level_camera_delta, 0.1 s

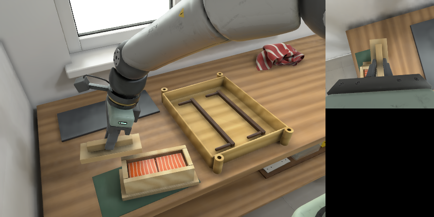R -143 433 419, -36 93 -8, -23 -1 97, 17. Base. Camera 1384, -2 63 78, 100 3 0

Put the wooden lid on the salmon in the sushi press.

R549500492500500500494 B500500500
